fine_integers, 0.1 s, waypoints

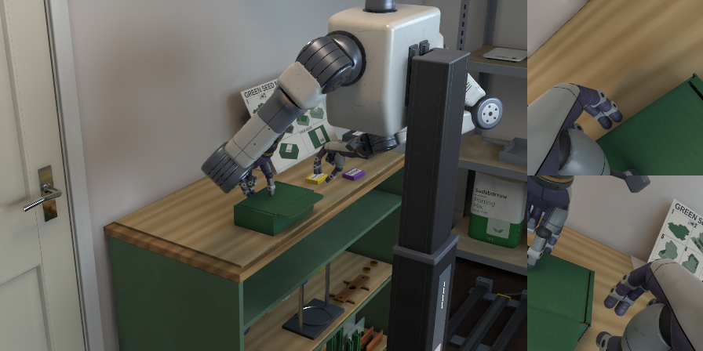R 265 -140 130, 38 11 -92, 91 -20 35, 26, tips 15 26 124, 23 68 126, 6 67 125, -10 40 66, -22 39 60. L 408 -23 77, -26 -1 -96, -96 -1 26, 55, tips 15 -12 125, 24 -82 125, 6 -83 125, -10 -40 66, -22 -39 59. Base. Camera -677 1542 903, 53 -76 -38, -82 -57 0
26519,-13964,12954,22549,18722,5500,2605,1494,2635,12444,2317,6764,12564,597,6715,12540,-1002,4049,6573,-2161,3928,5974,40797,-2299,7731,20869,-20651,-2719,5543,1524,-1213,12484,2416,-8229,12496,650,-8282,12541,-979,-4009,6587,-2156,-3878,5937,0,0,0

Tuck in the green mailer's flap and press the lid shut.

24446,-3866,10954,20551,20625,3318,2659,1444,2639,12437,2321,6835,12565,592,6638,12541,-1007,4009,6515,-2135,3932,5982,40519,-2247,7531,20888,-20657,-2687,5771,1560,-1061,12444,2400,-8323,12484,624,-8260,12544,-984,-4014,6544,-2079,-3943,5959,25,4,0
